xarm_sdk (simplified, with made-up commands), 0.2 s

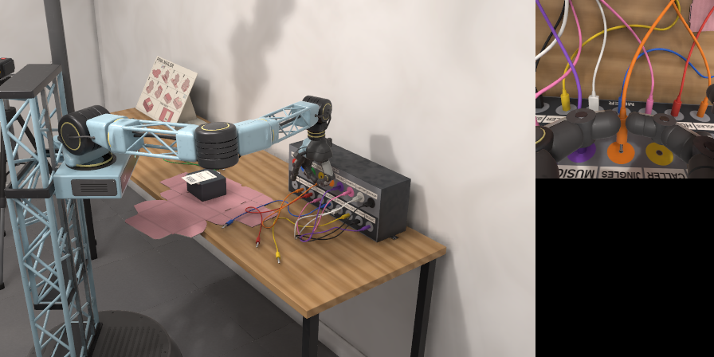R 806 112 149, 5 7 -100, -60 80 2, 4, tips 0 -16 158, 30 95 177, 0 11 161, -30 94 177. Base. Camera 612 -1929 1112, 1 91 -42, 100 -1 0
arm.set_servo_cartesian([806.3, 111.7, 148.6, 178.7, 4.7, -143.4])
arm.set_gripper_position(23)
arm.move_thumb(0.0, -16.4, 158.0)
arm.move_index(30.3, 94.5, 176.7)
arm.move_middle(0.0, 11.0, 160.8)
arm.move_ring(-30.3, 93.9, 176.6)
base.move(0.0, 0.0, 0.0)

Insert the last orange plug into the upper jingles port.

arm.set_servo_cartesian([810.8, 115.1, 149.9, 179.2, 2.8, -143.4])
arm.set_gripper_position(0)
arm.move_thumb(0.0, -11.4, 155.0)
arm.move_index(30.3, 93.7, 176.5)
arm.move_middle(0.0, 3.0, 156.6)
arm.move_ring(-30.3, 94.8, 175.9)
